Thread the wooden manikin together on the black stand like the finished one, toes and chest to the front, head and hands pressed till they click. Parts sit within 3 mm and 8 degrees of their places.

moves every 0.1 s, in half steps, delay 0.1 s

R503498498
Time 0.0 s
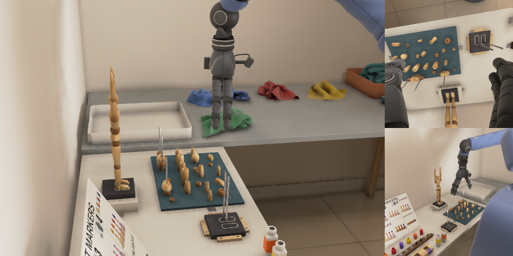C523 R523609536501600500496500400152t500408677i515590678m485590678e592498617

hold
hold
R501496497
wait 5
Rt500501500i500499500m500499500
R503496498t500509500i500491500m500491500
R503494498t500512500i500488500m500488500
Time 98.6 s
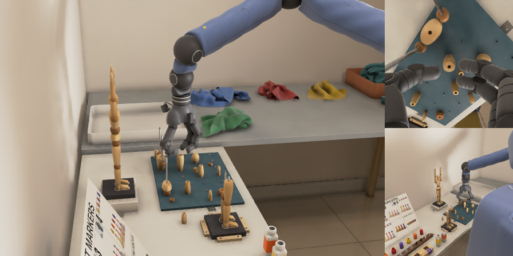C523 R495663576500600500570500571028t500474658i515524660m485524660e584532621

R497522499
R497530499
R499530498
R503522498
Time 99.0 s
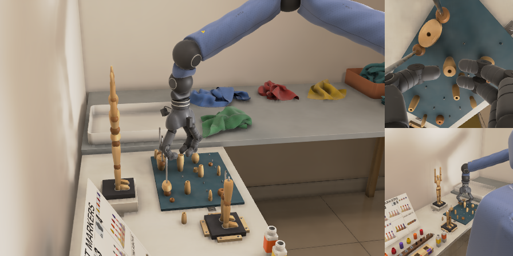C523 R494668576500600500570500571028t500474658i515524660m485524660e582536621

R503514498
hold
hold
Rt500506500i500496500m500496500
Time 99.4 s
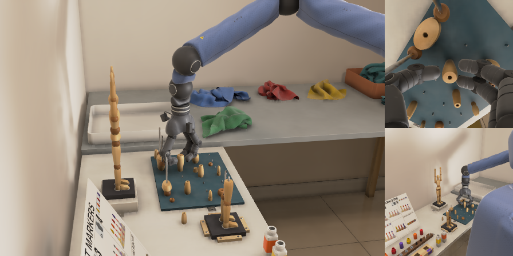C523 R494671576500600500570500571028t500474658i515524660m485524660e582537621

Ri500495500m500495500
hold
Rt500503500i500495500m500495500
Ri500495500m500495500
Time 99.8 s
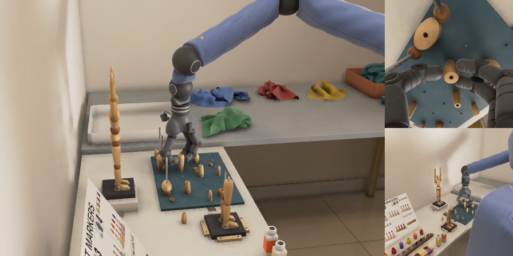C523 R494671576500600500570500571018t500480658i515520660m485520660e582537621

Rt500497500i500495500m500501500
Rt500499500i500500499m500500499
Rt500502499i500500499m500499499
Rt500504498m500497499
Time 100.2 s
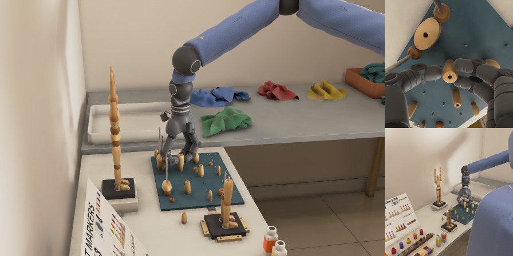C523 R494671576500600500570500571018t500478658i515517660m485519660e582537621

Rt500502499i500501500m500499500
Ri500499500m500499500
Rm500498499
Rt500501499i500498499
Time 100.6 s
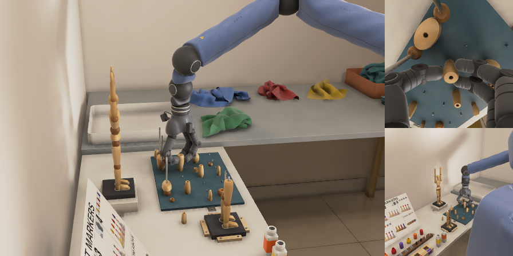C523 R494671576500600500570500571016t500480658i515518660m485518660e582537621

Rt500503499i500497499m500497499
R501488497i500498499
R502476496
R507462488500502500500m500497499
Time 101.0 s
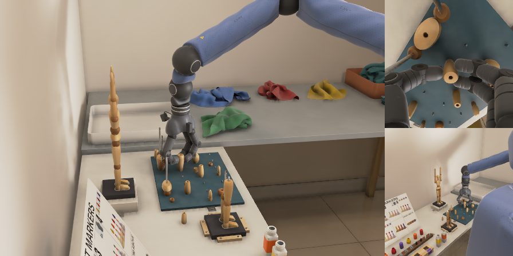C523 R494670576500600500570500571015t500480658i515518660m485518660e583536621

R514454474
R521442449500504500500i500498499
R529436429500506500500t500503499
R536436418500508500500i500497499m500496499e498464479
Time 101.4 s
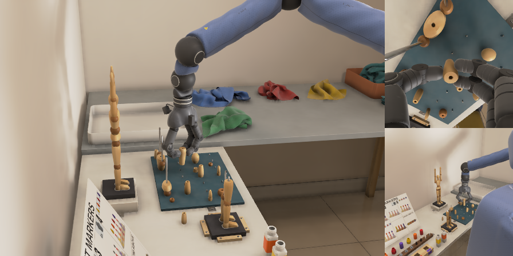C523 R497659569500600500572500570015t500480658i515518660m485518660e584530620

R537440409500510500500
R539444408501510497500t500504498m500496498
R541444407501508497500m500496498
R540448405499508498500i500497499
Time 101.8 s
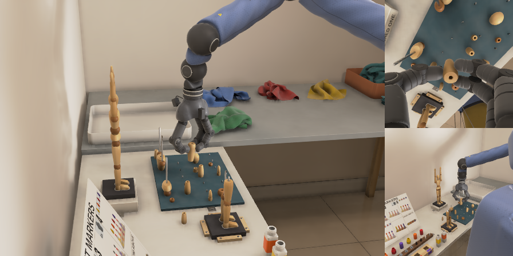C523 R505647550500600501577500564015t500480658i515517660m485517660e583522615

R541450404499510498500
R541450404499510498500e485472464
R541454404499510498500e483470461
R542456401499510498500
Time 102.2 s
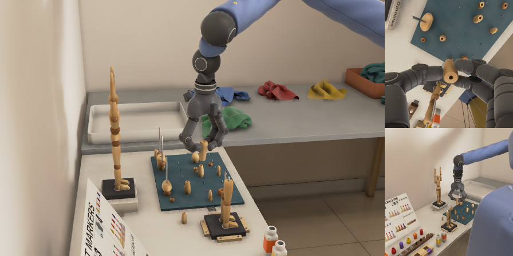C523 R514637530500600501581500559014t500481658i515517660m485517660e580516607

R540456403499508498500e486458447
R539462408499508498500e490446439
R538468414500508500500e487462446
R530484434500508500500e485488464
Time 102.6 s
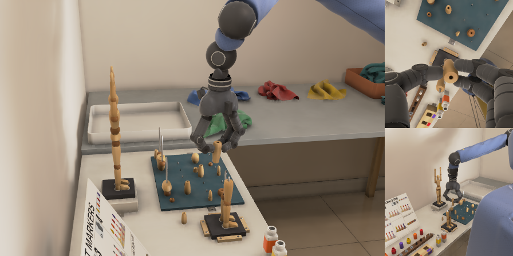C523 R522628509500600501585500553014t500481658i515517660m485517660e577506594

R518498456e487502480
R507500478
R503498491
R502496496499500498500
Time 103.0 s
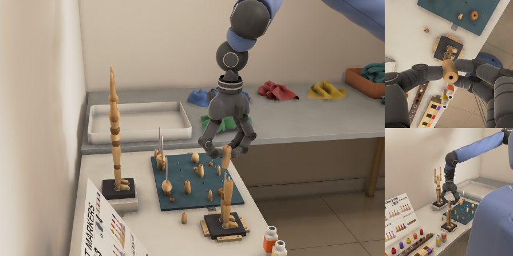C523 R525628501500600501586500551014t500481658i515517660m485517660e575505591

hold
R502498499
hold
hold
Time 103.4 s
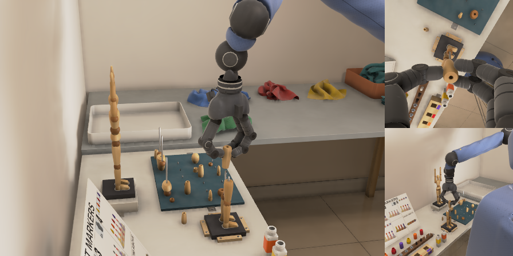C523 R526627501501600501586499551014t500481658i515517660m485517660e575505591

R501502497502500499500
R501506497504500495500
R502510496504500495500
R503512498
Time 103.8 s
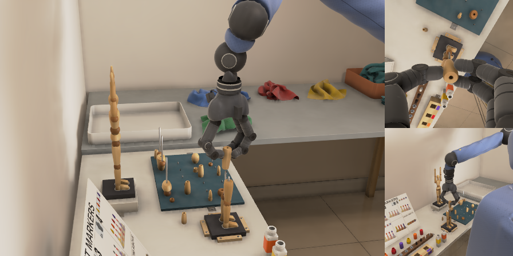C523 R525629501503600502586497551014t500481658i515517660m485517660e574506589

R503512501502500499500
R502512499
R501518497
R501528497t500504499m500495497
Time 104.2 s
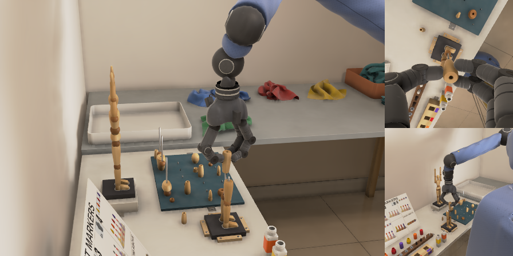C523 R526632502504600503586495551014t500481658i515517660m485517660e572508588

R502540499
R502550499
R503552498e482530498
R502546496t500503500
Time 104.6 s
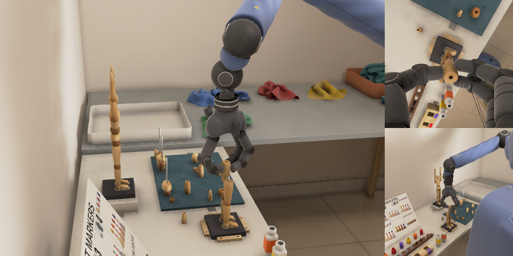C523 R526642502504600503586495551014t500481658i515517660m485517660e569514588

R502530496t500502500i500498499m500496498
R502520499t500503499
R502508499
Rt500502499m500497498
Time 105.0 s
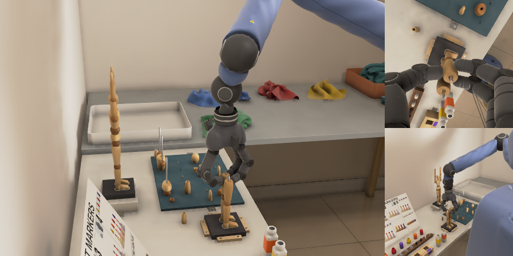C523 R526648502504600503586495551014t500480658i515517660m485517660e567517588

Rt500501500i500499500m500499500
Rt500499500i500501500m500501500
Rt500498500i500502500m500502500
Rt500496500i500504500m500504500
Rt500495500i500505500m500505500
Rt500495500i500506500m500506500
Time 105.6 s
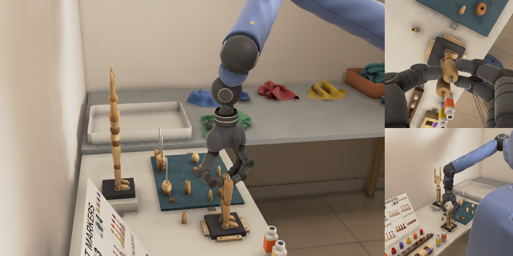C523 R526648502504600503586495551020t500477658i515520660m485520660e567517588

Rt500497500i500504500m500504500
Rt500499500
hold
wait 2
R501484497
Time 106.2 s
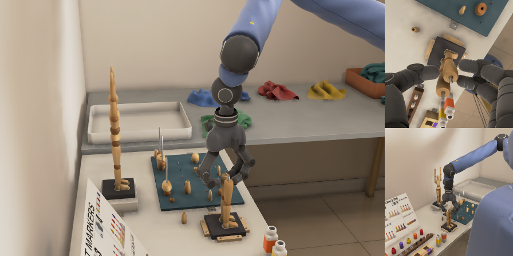C523 R526648502504600503586495551028t500474658i515525660m485524660e567517588

R501470497
R501456497
R503452498
R503458498
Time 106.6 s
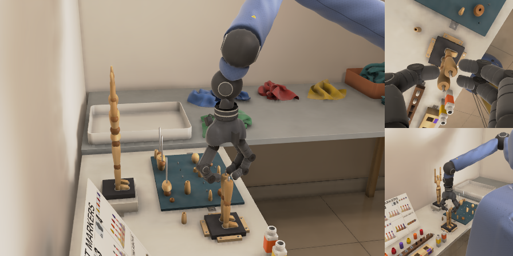C523 R526642502503600503586496551028t500474658i515525660m485524660e569513588

R501468497
R501480497
hold
hold
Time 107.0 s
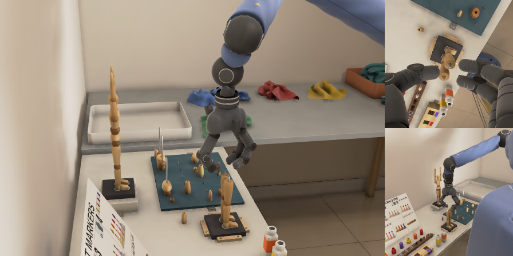C523 R526636501503600503586496551028t500474658i515525660m485524660e571511589

hold
Rt500498503i500503503m500503503
Rt500485513i500516513m500516513
Rt500464520i500540520m500540520
Rt500447516i500551516m500551516
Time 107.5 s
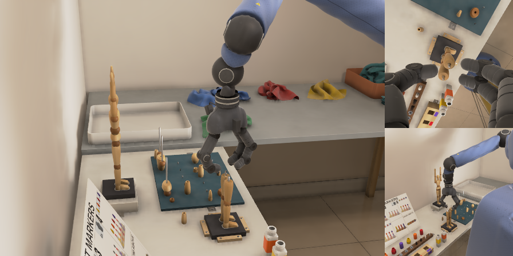C523 R526636502504600503586495551059t500459671i515541673m485540673e571511589

Rt500450506i500545506m500545506
hold
R501498497t500485497i500516497m500516497
hold
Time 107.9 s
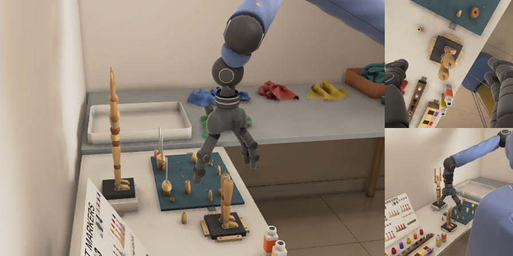C523 R526636502504600503586495551152t500410677i515585679m485585679e571511588

Rm500505499
R497492502500502500500t500508500i500491500m500491500
R490482510500504500500t500512500i500488500m500487500
R479480519501506502500i500489500e511492509
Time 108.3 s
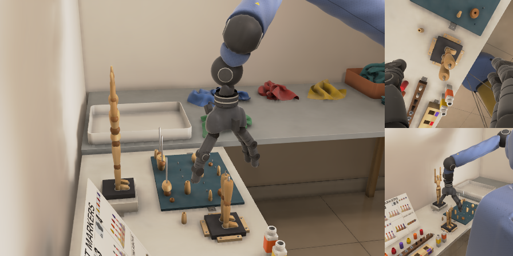C523 R525635503504600503587495550144t500416678i515582679m485581679e571510589

R472490526501508502500t500509499i500490499m500489499e508498512
R467500530498508501500t500507500i500490500m500489500e506508515
R465506531498508501500t500507500i500489500m500488500
R466508532501508502500t500506500i500489500m500487500
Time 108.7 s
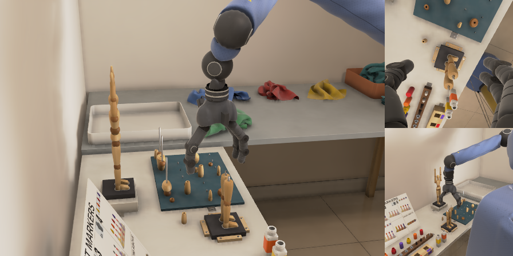C523 R518635509503600502590496544121t500426677i515570678m485568678e573511592

R467510530501508502500t500507499i500489499m500488500
R468512527499510503500t500507499i500489499m500488500
R469516529499510503500t500508500i500488500m500488500
R468516531501508502500t500509500i500487500m500488500
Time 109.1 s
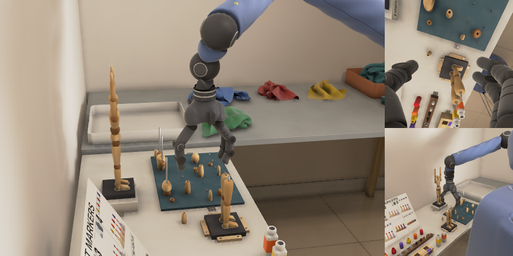C523 R510638516503600501592497538098t500434676i515556678m485554678e573514595

R468516531501508502500t500509500i500487500m500488500
R469516529499508503500t500510500i500488500m500488500
R470518527499508503500t500510500i500488500m500488500
R470518527499508503500t500509500i500488500m500488500
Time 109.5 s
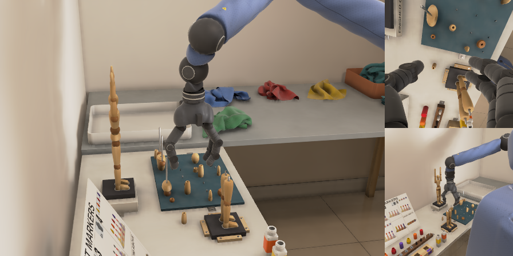C523 R503642523502600501595498533073t500446677i515542678m485540678e572518597

R469520526501508502500t500511500i500488500m500488500e492516503
R469522529501508502500t500512500i500488500m500489500e491518501
R470522527501508502500t500512500i500495500m500495500e493520504
R470522527499508503500t500512500i500495500m500496500
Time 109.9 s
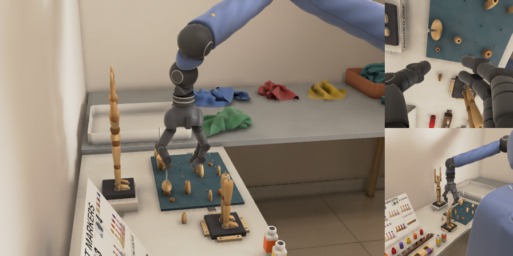C523 R496648530502600501596498527047t500459677i515529678m485527678e571521598

R470522527499508503500t500512500i500496500
R472524526501508502500t500505500i500499500m500499500
R472526524501508502500t500502499i500496499m500496499
R474528522499506503500t500503500i500499500m500499500
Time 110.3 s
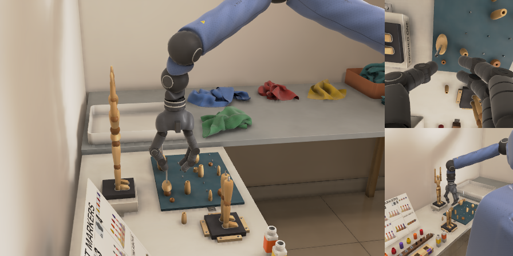C523 R490653536501600501598499521035t500468677i515526678m485525678e569526598

R477530523499506503500t500503500m500499500
R481532518500506500500t500505499i500498500m500498500
R486534512500504500500t500502500i500500501m500501500
R490526507t500502500i500499500m500499500
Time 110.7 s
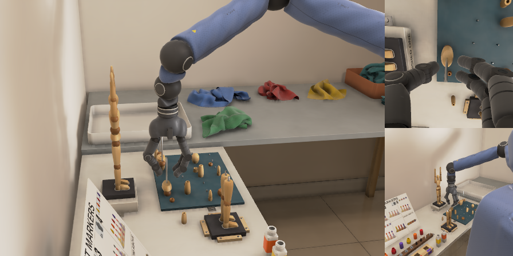C523 R485661540501600500599499517029t500472676i515524678m485524678e567532599

R498514501t500504499i500497499m500497499
R502506499t500501500i500501500m500501500
R503504498i500501500
Rt500499501
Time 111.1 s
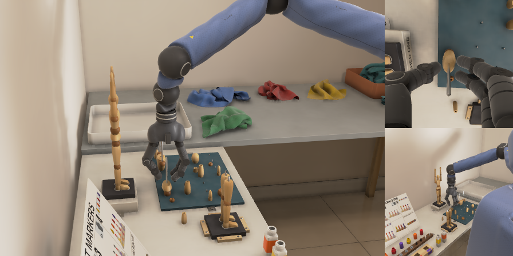C523 R485664541500600500599500517027t500474676i515524678m485524677e567534599

R501498497
hold
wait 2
R499510496501502502500
R500522493
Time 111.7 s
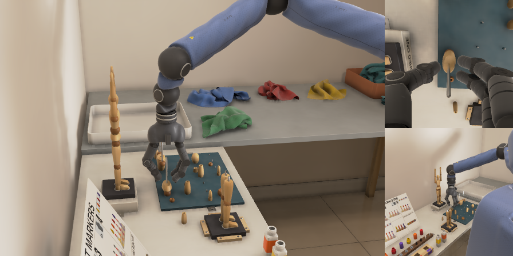C523 R485664541500600500599500517029t500473677i515525678m485525678e566535599

R501530494e489522495
R501528497e492516496
R502522499
R502514499
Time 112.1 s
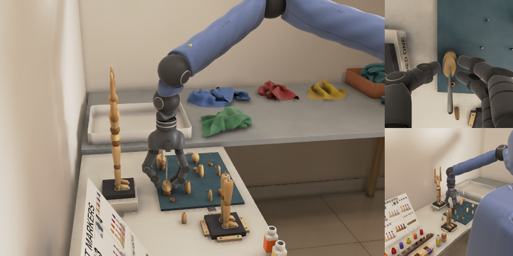C523 R484671540500600500599500516029t500473677i515525678m485525678e565538598

R502506499
hold
hold
Rt500504500i500497500m500497500
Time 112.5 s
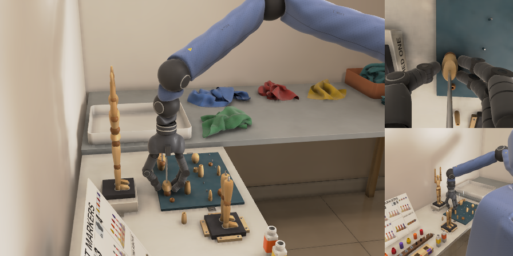C523 R484672540500600500599500516029t500474677i515525678m485525678e564538598

Rt500505500i500496500m500496500
Rt500505500i500496500
Rt500501500i500501500m500501500
Rt500503498i500498499m500498499
Rt500506497i500496498m500496498
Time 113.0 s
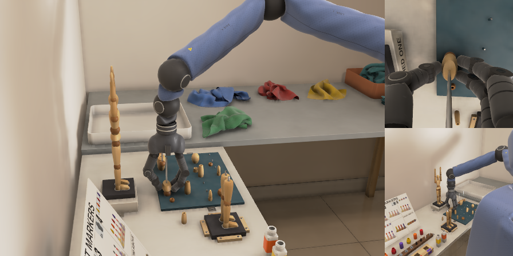C523 R484672540500600500599500516025t500476677i515524678m485524678e564538598

Rt500508497i500494498m500494498
Rt500507498
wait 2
R501488497
R501476497
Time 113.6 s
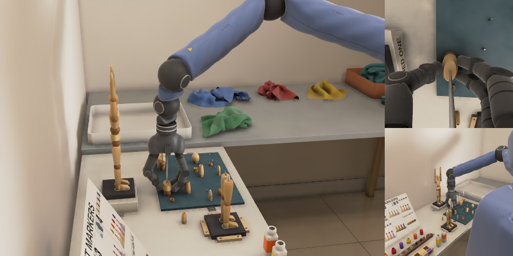C523 R484672540500600500599500516023t500478676i515523678m485523677e565538598

R507462493
R516452484
R530440470
R543430456
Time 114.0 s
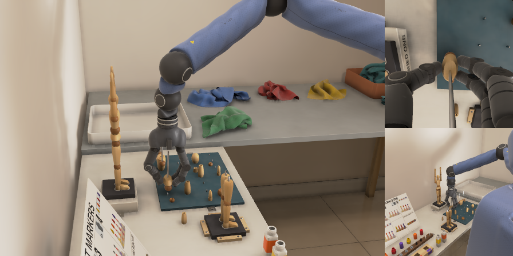C523 R486664538499600500599501516023t500478676i515523678m485523677e567533599

R555426446
R559428441e515454494
R560434440
R563432436499498498500
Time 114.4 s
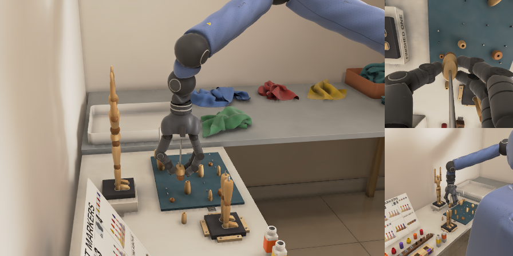C523 R498649527499600501599501516023t500478676i515523678m485523677e571522599

R563436436
R564438435
R566442433e507462478
R566444433
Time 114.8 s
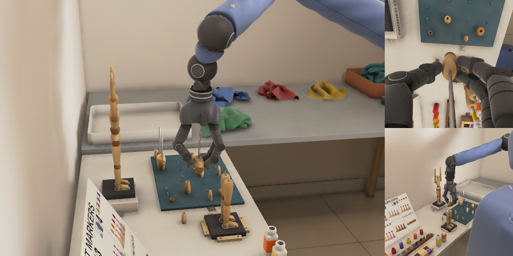C523 R511636514499600500599501517023t500478676i515523678m485523677e574514596

R563448433
R557460442
R545476455502498499500
R530492470
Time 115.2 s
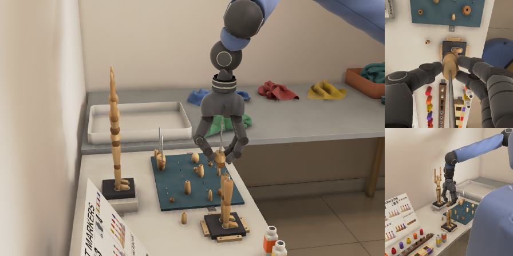C523 R524626501499600500599501517023t500478676i515523678m485523677e574508591

R515500483499500498500
hold
hold
hold
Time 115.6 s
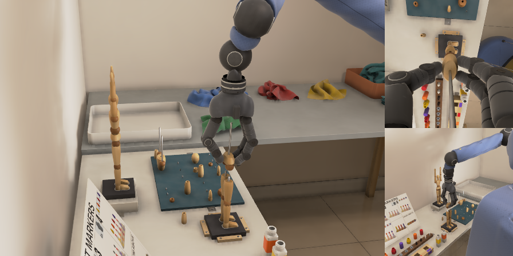C523 R526626498499600500598501517023t500478676i515523678m485523677e574508591

R501508497499500496500
R501518497498500494500
R499522498
R500516500
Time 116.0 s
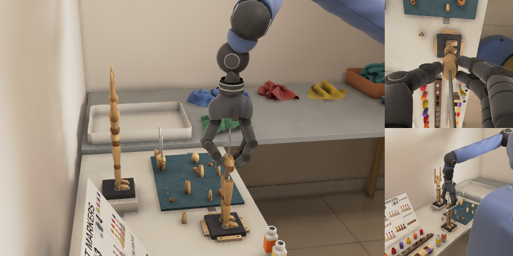C523 R526629498502600500598498517023t500478676i515523678m485523677e572511591

R503508498
hold
hold
R501498497
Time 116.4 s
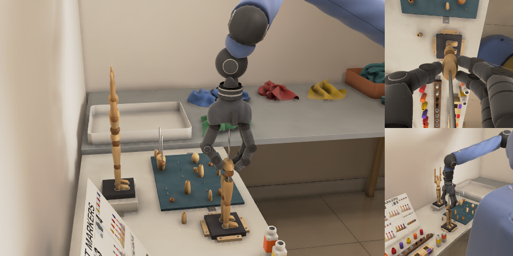C523 R527631498502600499598498517023t500478676i515523678m485523677e572512591

hold
R499504498
R499508498
R500510500e496506498
R502508499e498502497
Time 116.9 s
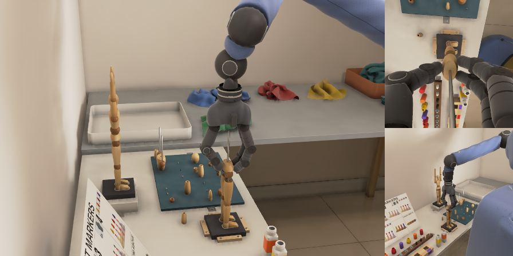C523 R526632498502600499598498517023t500478676i515523678m485523677e571512591

R501510497
R501510497
hold
R502500499t500504499i500495499m500495499
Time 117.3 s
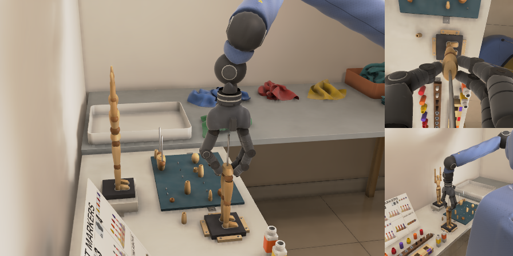C523 R526635498502600499598498517023t500478676i515523678m485523677e571513590

Rt500501500i500498500m500498500
Rt500499500i500501500m500501500
Rt500498500i500503500m500502500
Rt500497500i500503500m500503500
hold
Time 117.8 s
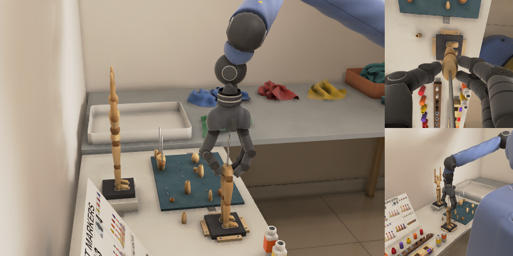C523 R526635498502600499598498517027t500475676i515525678m485525678e571513591

hold
Rt500498500
Rt500498500
Ri500501500
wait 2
R502478499
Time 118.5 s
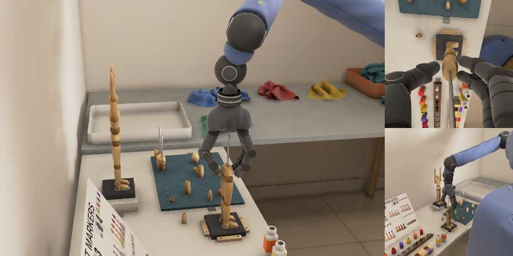C523 R526635498502600499598498517032t500472677i515527678m485526678e571513591

R501458502500502500500t500501500
R501446509500508500500t500501500i500499500
R502450518502514499500e529458507
R502470532503522501500e536454510
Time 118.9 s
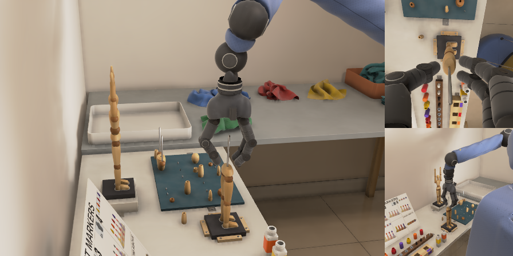C523 R526626501502600499599498512031t500473676i515526678m485526678e575507592

R504492541501528502500t500499500e531478525
R503518551500532500500e519514543
R501538555500534500500
R502556557500536500500
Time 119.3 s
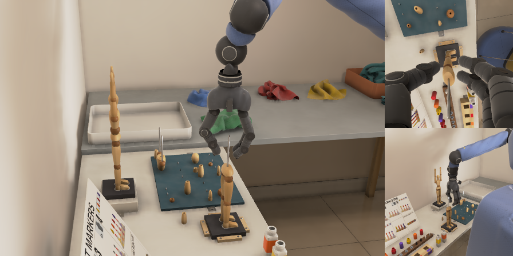C523 R526629512501600499599499489031t500472677i515526678m485526678e580507599

R502562557501538502500
R504568555501538502500
R503574554501536502500e503554544
R503580554501534502500e503554539
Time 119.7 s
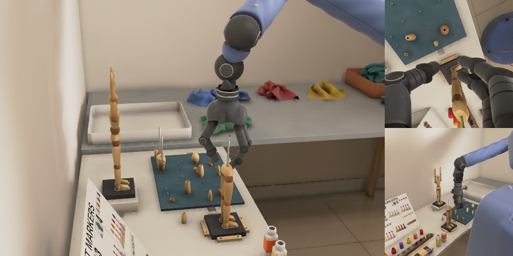C523 R527644524501600499592499461032t500472677i515526678m485526678e581518610

R503580554501534502500e503556537
R502580549501532502500
R502578542501528502500
R501560530501520502500e500566532
